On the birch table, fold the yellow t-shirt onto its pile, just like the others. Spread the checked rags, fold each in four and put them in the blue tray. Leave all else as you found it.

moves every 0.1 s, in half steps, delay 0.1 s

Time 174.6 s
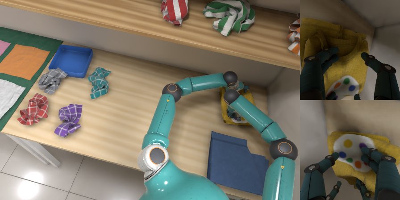C558 R642742388558581510418557505054t500464645i512535646m488535647e639686315 L644742421557580520582443495054t500536645i512465646m488465647e539703389

R487500502 L486500500
R484500501m500502500 L484500501
R484502501 L484502501m500499500
R484502501 L484502501
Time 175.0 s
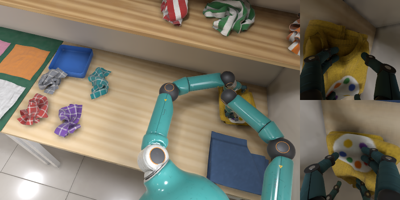C558 R639742388558581510418558505055t500464645i512536646m488535647e637686316 L641743421557580520582443495054t500536645i512465646m488465647e536703390

R484500501 L486500500
R483500500i500501501e485494506 L484500501
R483500500 L482500503e481492504
R481498501 L480498502
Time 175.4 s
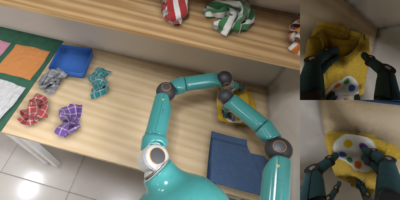C558 R635742389558581510418558505055t500464645i512536647m488536647e634686317 L637743421557580520582443495054t500536645i512465646m488465646e531703391

R477498502 L478496500
R477498502m500500501 L477498502
R477496502i500500499m500499500 L477496502
R484494501m500499500 L484494501
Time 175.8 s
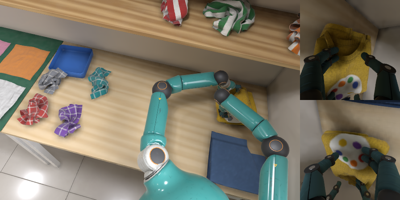C558 R630741389558581510418557505055t500464645i512536647m488536647e631686318 L632742421557580520582443495054t500536645i512465646m488465646e526702392

R490494500 L490494500
R496492501 L496492501
R498488501 L498488501
R500482500 L500482500
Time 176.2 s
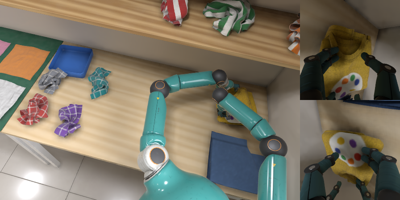C558 R629740389558581510418557505055t500464645i512536646m488535647e630685318 L631740421557580520582443495055t500536645i512465646m488464646e525701392

R500478500 L500478500
R500476500 L500476500
R501474502 L500474500
R501470502 L500470500
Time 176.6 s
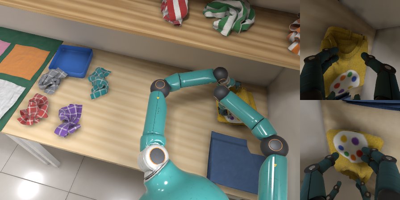C558 R629735389558581510418557505055t500464645i512536646m488535647e630683318 L631736421557580520582443495055t500536645i512465646m488464646e525699392

R500468500 L500468500
R500466500 L500466500
R501470502 L500468500
R501482502 L500480500
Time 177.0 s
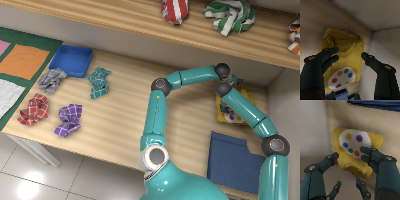C558 R629728389557581510418557505055t500464645i512536646m488535647e629680317 L631728421557580520582443495055t500536645i512465646m488464646e526696392

hold
hold
R512500499499500498500 L513502498
R526500499498502497500 L527502496500502497500
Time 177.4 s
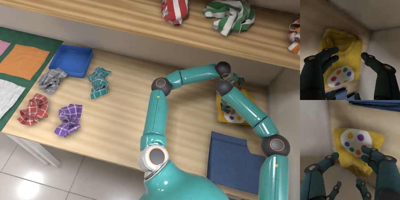C558 R630727389558581510418558505055t500464645i512536646m488535647e629680317 L632727421557580520582443495055t500536645i512465646m488464646e527695391

R533502499498502497500e511496495 L533502494499502496500
R532502497498502497500 L532502497
R530500498 L531502495498500497500
R530502498499502498500 L529502497
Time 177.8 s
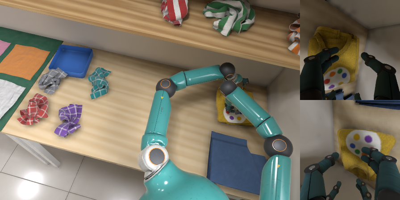C558 R637727389560580508420559505055t500464645i512536646m488535647e631679316 L639728420559578519580441495055t500536645i512465646m488464646e533696390

R529502499498502497500 L528502498499500498500
R526504499 L527502496499502498500
R525504497499500498500 L524504496
R525504497499500498500 L524504496500500497500
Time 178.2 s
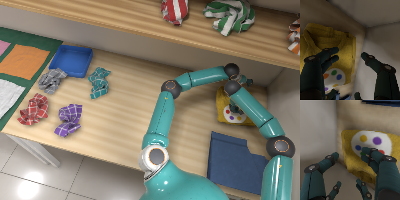C558 R643727388561579506421561505055t500464645i512536646m488535647e634680316 L644728420560578518580440495055t500536645i512465646m488464646e538697389

R522504500 L522504497499500496500
R519504499499502498500 L519506499
R516504499 L516506499
R514506500 L515506497
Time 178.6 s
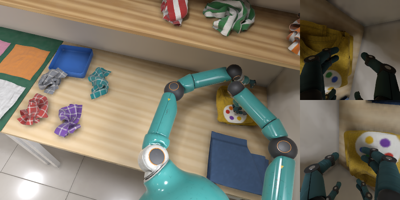C558 R646728388562578505421562505055t500464645i512536646m488535647e635681315 L648729419562577517579438495055t500536645i512465646m488464646e541698388

R512508499 L512506499
R509512499 L510510500
R507516500 L507516500
R504522499 L506522498
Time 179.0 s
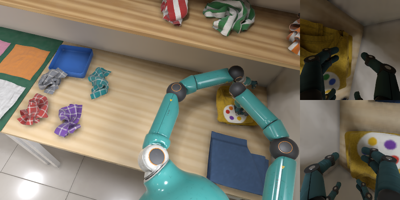C558 R649731388562578505421562505055t500464645i512536646m488535647e637682315 L651731419562577517579438495055t500536645i512465646m488464646e544699387

R504524499 L504524499
R504526499 L504526499
R504526499 L506526501
R504524499 L506526501
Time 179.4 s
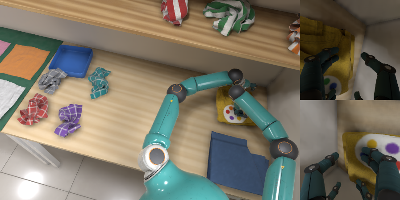C558 R650736388562578505421562505055t500464645i512536646m488535647e639685315 L652737419562577517579438495055t500536645i512465646m488464646e545702387

R504520499e501504502 L504520499
R504516499 L504516499
R507512500 L507512500
R507510500 L507510500
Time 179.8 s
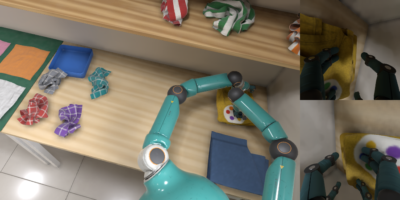C558 R651740388562578505422562505055t500464645i512536646m488535647e639686315 L653741419562577517578438495055t500536645i512465646m488464646e546704387

R507508500 L507508500
R509506499 L507506500
R512504499 L509504499
R512502499 L512502499
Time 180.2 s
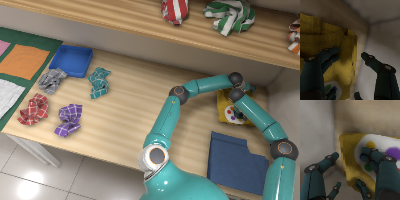C558 R653741388562578505421562505055t500464645i512536646m488535647e641687315 L655742418562577517578438495055t500536645i512465646m488464646e548704386

R514502500i500499501 L514500500m500501500
R516500499 L516500499
R519500499 L519500499
R519500499 L519500499
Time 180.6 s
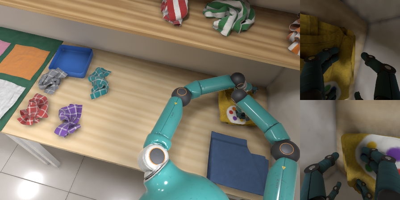C558 R656741387562578505421562505055t500464645i512535647m488535647e642687314 L658742418561577517579438495055t500536645i512465646m488464646e552704385

R519500499 L520500498
R519500499 L519500499
R517502500i500500499 L518500497
R514502500 L514500500
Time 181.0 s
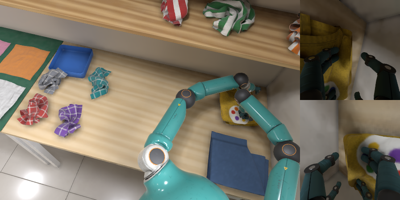C558 R660741387562578505421562505055t500464645i512535647m488535647e644687313 L662742418562577517579438495055t500536645i512465646m488464646e556704382

R512500499 L512500499
R509500499 L508500501
R506498501 L506498501
R503494500 L503494500
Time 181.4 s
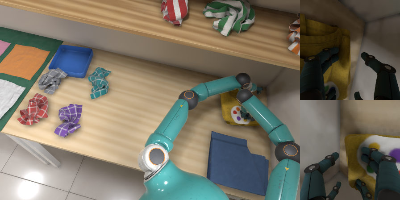C558 R662741387562578505421562505055t500464645i512535646m488535647e645687313 L664742418562577517579438495055t500536645i512465646m488464646e559704381

R500486500 L502486499
R500480500 L500480500
R500474500 L500474500
R500472500 L500474500
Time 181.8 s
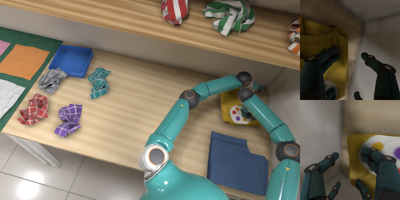C558 R662737387562578505421562505055t500464645i512535646m488535647e645685313 L664738418562577517578438495054t500536645i512465646m488465646e559702380

R498474501 L498474501
R497476502 L497476500
R491478501 L493478500
R486478500 L486478500
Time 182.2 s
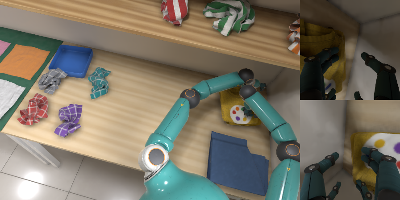C558 R661732387562578505421562505055t500464645i512535646m488535647e644683313 L664732418562577518578438495054t500536645i512465646m488465646e559699380

R481478501 L480478502
R477478502e480484507 L475478503
R471480503 L471478501
R466478504 L467478501
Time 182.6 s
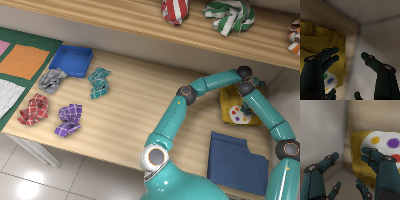C558 R656727387562578505421562505055t500464645i512535646m488535647e640680313 L658728418562577518578438495054t500536645i512465646m488465646e553697384

R464480501 L463480504
R462478502 L461480503
R458480503 L458480503
R457480501 L456480504
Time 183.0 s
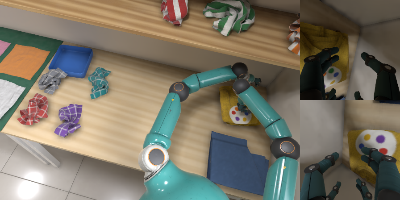C558 R648723388562578505421562505055t500464645i512535646m488535647e635678315 L650723419562577518578438495054t500536645i512465646m488465646e544695387

R455480502 L456480504
R459482504 L458482503
R474490501 L474490501
hold
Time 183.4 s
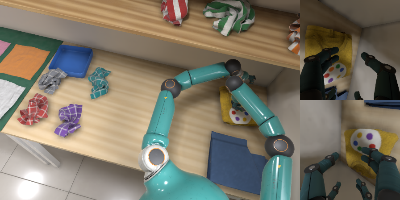C558 R640719388562578505421562505055t500464645i512535646m488535647e629677316 L642720419562577518578438495054t500536645i512465646m488465647e536694389

R500500500 L502500499
hold
hold
R500500500499500498500
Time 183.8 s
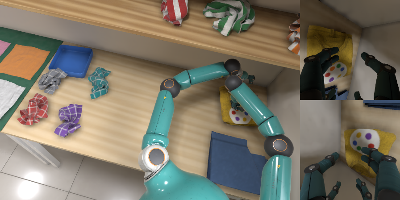C558 R639719388562579505421562505055t500464645i512535646m488535647e629677316 L642720419562577517579438495054t500536645i512465646m488465647e536694389

hold
R506502501t500502500i500499500m500498500 L506502501t500498500i500501500m500501500
R513506501t500508499i500494500m500494499 L510506500499500498500t500492499i500506499m500506499
R518510502500500497500t500505500i500495500m500495500 L516508499499500496500t500495500i500505500m500505500
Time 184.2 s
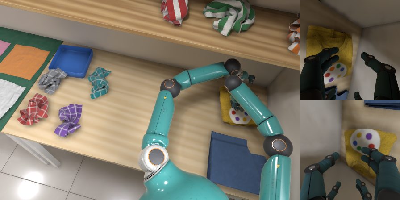C558 R641719388562578505422562505051t500466645i512534646m488533647e629678316 L643720419562577517578438495050t500534645i512466646m488466646e537694389

R518512502499500496500t500504500i500495500m500496500 L519510499t500496500i500505500m500505500
R517512500t500504500i500495500m500496500 L517510500500500497500t500496501i500504501m500504501
R517512500500498497500t500504500m500495500 L517510500500500497500i500504500m500504500
R517512500499498496500t500505500i500496500m500495500 L516512499499500496500t500495500i500505500m500505500
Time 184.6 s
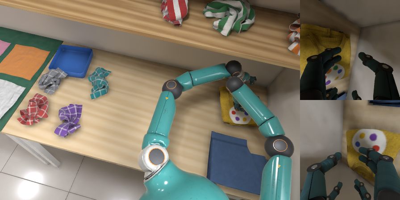C558 R644722389564577504423564505041t500471645i512528646m488529646e631679316 L646722419564575517577436495040t500529646i512471647m488471647e539695389

R517512500499500496500t500504500i500496500m500495500 L516512499t500498500i500502500m500502500
R516512501t500504500i500496500m500495500 L514512500t500491498i500506499m500506499
R516514501500500497500t500504500i500496500m500496500 L514514500500500497500t500496500i500503500m500503500
R514514500t500504500i500496500m500495500e506500498 L514514500t500496500i500504500m500505500
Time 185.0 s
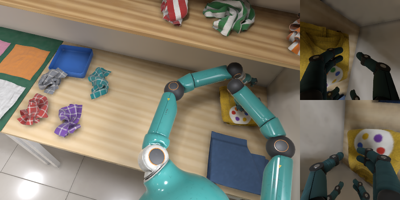C558 R648724389566575504425566504030t500476645i512524646m488523646e633680316 L650724419565574517576435495029t500522645i512476646m488476646e541697388

R513514501i500496500 L512514499499500498500i500504501m500504501
R511514502499500498500t500503500i500496500m500497500 L512514499499500498500t500498500i500504500m500504500
R510518500499500498500t500505499i500497499m500496499 L512516499t500494498i500504499m500504499
R509516499t500501500i500498500m500499500 L510516500t500488496i500508497m500508497
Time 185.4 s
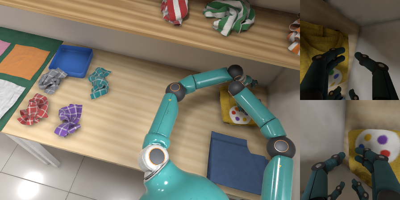C558 R651728389567574504426567504021t500481645i512519646m488518646e634681316 L653728419566573516574433496021t500519645i512481646m488481646e543699388

R509516499t500504499i500497499m500497499 L507516500t500499500i500502500m500502500
R507518500t500499501i500499501m500501501 L506518498t500498500i500504500m500504500
R506522501i500500501 L504520499t500506503i500497502m500497502
R504522499 L506522501
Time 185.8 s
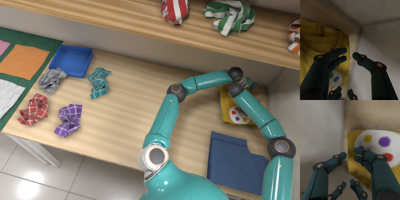C558 R653732389567574504426567504019t500482645i512518646m488518647e636683316 L654732419566573516575433496013t500515644i512485646m488485646e545701387

R503522498 L506522501t500504501
R506522498 L504522499
R504522499 L504524499m500499500
R504520499 L504522499
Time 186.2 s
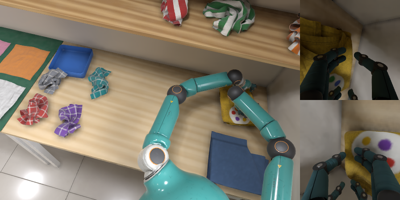C558 R654737389567574504426567504020t500481646i512518647m488518647e637686316 L655737419566573516575433496020t500519645i512482647m488482647e545704387

R504520499 L504520499
R507518500 L506516501
R507516500 L507516500
R507514500 L509514499
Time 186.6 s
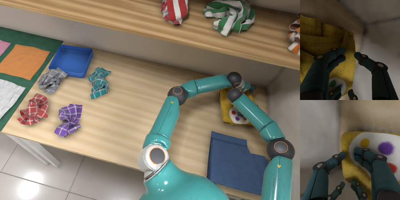C558 R655741389567574504426567504020t500481646i512518647m488518647e638688316 L657741419566573517574433496020t500519645i512482647m488482647e546706387

R507512500 L509514499
R509510499 L509510499
R512506499 L510506500
R512504499 L512502499
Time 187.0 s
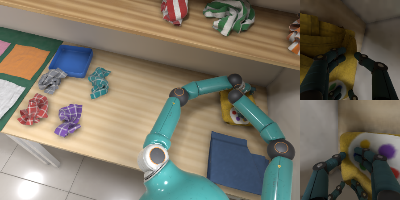C558 R657743389567574504426567504020t500481646i512518647m488518647e639689316 L658743418566573517574433496020t500519645i512482647m488482647e549707386

R514502500 L515500497
R519500499 L516500499
R520500498 L519500499
R522500500 L522500500
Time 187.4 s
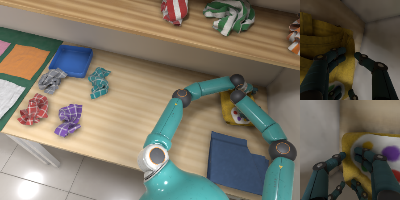C558 R660743388567574504426567504020t500481646i512518647m488518647e641689315 L662743418566573516575433496020t500519645i512482647m488482647e553707384

R522500500m500499500e505494497 L523500498
R523502498 L523500498
R520500498m500499499 L520502498
R519500499 L519500499
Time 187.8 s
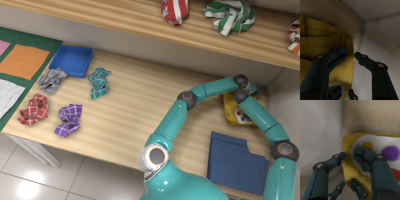C558 R665743388567574504426567504019t500481646i512518647m488517647e643689314 L667743418566573516575433496020t500519645i512482647m488482647e558707381

R517500500 L516500499
R514500500m500501500 L513498501m500501499
L509500499
R503498500 L504498499
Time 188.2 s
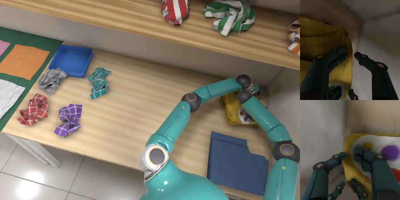C558 R668743388567574504426567504019t500481646i512518647m488518646e644689314 L669743418566573516574433496020t500519645i512482647m488482646e562707379

R501494502 L501494502
R500486500 L498486501
R497480500i500500499 L498480501
R497474500 L498474501
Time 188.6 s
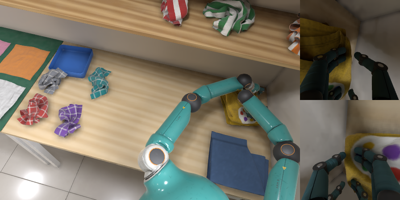C558 R668741388567574504426567504019t500481646i512518647m488518646e644688314 L669741418566573517574433496020t500519645i512482647m488483646e562706379

R498472501 L497474500m500499501
R497474502i500500501 L496474501
R494478502i500500501 L494478502
R488480501 L491478501
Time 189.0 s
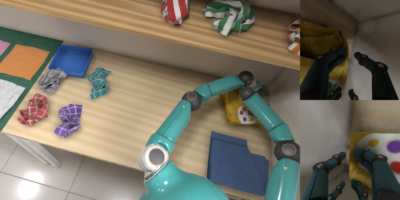C558 R667735388567574504426567504020t500481646i512518647m488518646e643685313 L669735418566573517574433496020t500519645i512482647m488481647e561702379

R486478500 L486478500
R480478502 L478478500
R474480501 L472478502
R470480502 L470480502
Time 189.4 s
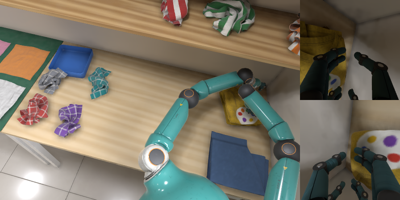C558 R663730388567574504426567504019t500481646i512518647m488518646e641683314 L664730418566573517574433495020t500519645i512482647m488482647e556700382

R468478503 L468480503e464486518
R465480502 L465480502e458486517
R460480501 L461478503e457488518
R458482503 L458482503
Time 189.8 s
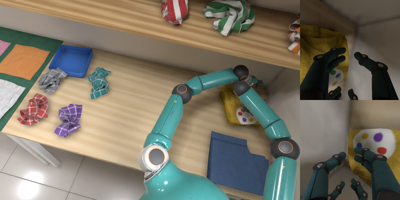C558 R655726389567574504426567504019t500481646i512518647m488518646e636681315 L656726419566573517574433495020t500519645i512482647m488482647e548698386

R456480504 L458480503
R458478503e467484506 L455478502
R455482502 L455482502
R465486502 L465486502
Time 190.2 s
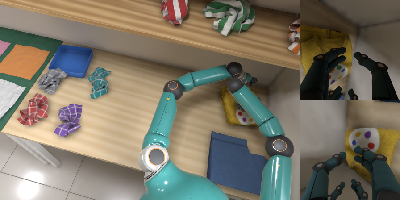C558 R645721389567574504426567504019t500481646i512518647m488518646e629678316 L647721419566573517574433495020t500519645i512482647m488482647e538695389

R483496500 L484496501
hold
L502500499
hold
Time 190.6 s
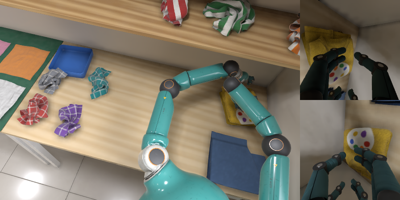C558 R643721389567574504426567504019t500481646i512518647m488518646e628678317 L645721419566573516575433496020t500519645i512482647m488482647e536695390

R498498494 L507502495
R495498482501502502500 L524506486502500499500
R495498472501504504500 L537508479
R494498467 L540510477502498499500
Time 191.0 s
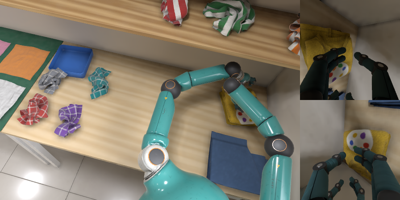C558 R642721387567575504425566505019t500481646i512518647m488518646e630677316 L648721417567573517574433495020t500519645i512482647m488482647e537696389

R492498467500504503500t500499500i500501500 L538510478
R490498468499506506500 L536512478502498499500
R488498469499506506500t500499500m500501501 L536512478
R490498468499506506500t500499500 L534514479
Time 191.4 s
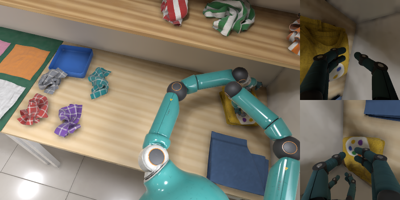C558 R640720379564577501423564508021t500481646i512519647m488518646e637674312 L657724412567572518574433495020t500519645i512482647m488482647e546696387

R488498469499506506500t500499500i500501500m500502501 L532514483
R488498469499506506500t500499500m500501500e512482486 L527516483503498500500
R485500469499506506500t500499500i500501500m500501500e510478486 L526516484
R487498468500508507500t500499500i500501500e510484490 L521516488
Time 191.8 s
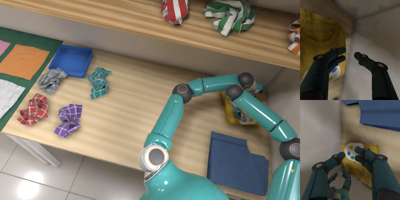C558 R637720372561579499421560511023t500479646i512519647m488520647e640670309 L663727408566572520574433495020t500519645i512482647m488482647e551697384

R487498470499508508500t500498500i500502500m500502500 L516518491
R487500470499508508500 L510520493
R483500473499508506500t500498500i500502500m500502500e504488492 L507518495
R481500472497510507500e498480490 L502520499
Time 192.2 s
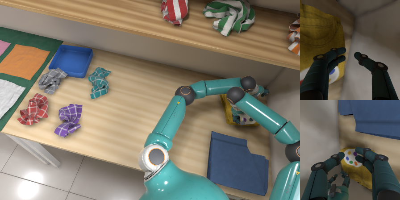C558 R634720366556583495419556515027t500478646i512521647m488521647e642668307 L666731407566572520574433495020t500519645i512482647m488482647e554699383

R477500474499510508500t500498500i500503500m500503500e496480491 L500522500
R476500476499510508500t500498500 L500524500
R474502477497512510500t500497500i500503500m500503500 L500526500
R471502479497512510500 L500526500
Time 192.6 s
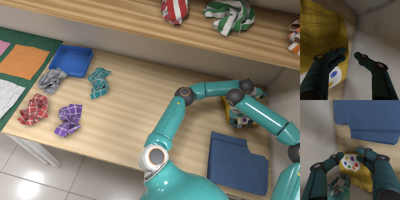C558 R629720361551586491417552520031t500476646i512524647m488524647e642665306 L666736406567572520574433495020t500519645i512482647m488482647e553701384

R469504480499512508500t500497500i500502500m500502500 L500524500
R468504479499512508500 L500518500
R468504479501512509500t500498500i500502500m500502500 L498514501
R468504479501512509500 L500512503
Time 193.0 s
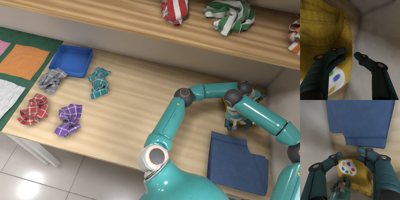C558 R621722356543589486416545529037t500472646i512526647m488526647e642666306 L666741407567572520574433495020t500519645i512482647m488482647e553704384

R470504477501514509500t500499500 L499510506
R471504479503514508500e501492494 L500506507
R475504486503512508500 L501504509
R483502490502508506500 L501502509
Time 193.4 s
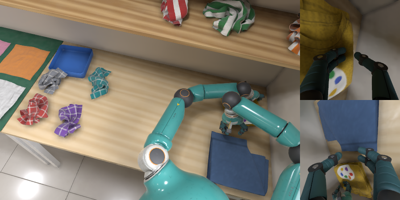C558 R615723351536592484416540538039t500471646i512527647m488527647e642665305 L666742408566572520574433495020t500519645i512482647m488482647e553705384

R487504492501506504500 L501502509
R491504494501506502500 L501500509
R492502496501506502500 L501500509m500500499
R494502495501506502500 L500500507
